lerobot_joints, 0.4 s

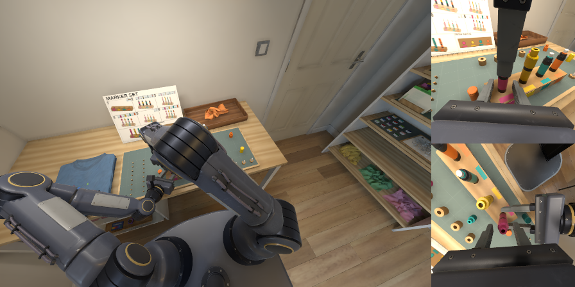R joints -61 62 -36 82 19 56 147, 443 104 145, 0 1 -100, -86 52 0, 44. L joints 37 62 22 139 -27 -63 -51, 432 109 84, 81 -44 -39, -47 -88 0, 40. Torso joints 552. Base. Camera 45 -19 758, 59 -17 -79, -28 -96 0
{"right_j1.pos": -60.5, "right_j2.pos": 61.9, "right_j3.pos": -35.7, "right_j4.pos": 82.0, "right_j5.pos": 18.9, "right_j6.pos": 56.1, "right_j7.pos": 146.7, "right_grip.pos": 40, "left_j1.pos": 37.1, "left_j2.pos": 62.3, "left_j3.pos": 21.6, "left_j4.pos": 138.9, "left_j5.pos": -27.2, "left_j6.pos": -63.4, "left_j7.pos": -51.1, "left_grip.pos": 37, "t1.pos": 551.8, "forward.pos": 0.0, "left.pos": 0.0, "turn_left.pos": 0.0}

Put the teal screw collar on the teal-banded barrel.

{"right_j1.pos": -56.9, "right_j2.pos": 57.9, "right_j3.pos": -32.6, "right_j4.pos": 76.8, "right_j5.pos": 12.1, "right_j6.pos": 62.8, "right_j7.pos": 129.2, "right_grip.pos": 40, "left_j1.pos": 32.1, "left_j2.pos": 67.3, "left_j3.pos": 22.6, "left_j4.pos": 145.8, "left_j5.pos": -21.1, "left_j6.pos": -75.5, "left_j7.pos": -57.0, "left_grip.pos": 37, "t1.pos": 551.7, "forward.pos": -0.1, "left.pos": 0.0, "turn_left.pos": 0.0}
